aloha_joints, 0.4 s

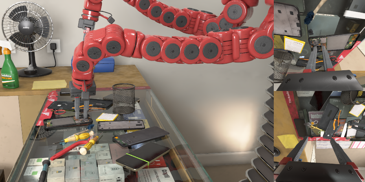R joints 37 34 -21 7 7 -38 14, 732 -215 978, 21 -2 -98, 9 100 0, 80. L joints -16 28 9 5 26 -32 -76, 743 16 801, 8 -40 -91, 98 21 0, 17. Torso joints 548. Camera 692 1068 1183, -13 -95 -27, -99 13 0
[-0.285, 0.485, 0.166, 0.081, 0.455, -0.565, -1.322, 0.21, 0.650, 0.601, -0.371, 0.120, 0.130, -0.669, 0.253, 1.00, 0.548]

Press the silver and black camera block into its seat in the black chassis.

[-0.289, 0.485, 0.168, 0.086, 0.456, -0.571, -1.315, 0.13, 0.652, 0.601, -0.372, 0.121, 0.129, -0.670, 0.253, 1.00, 0.548]
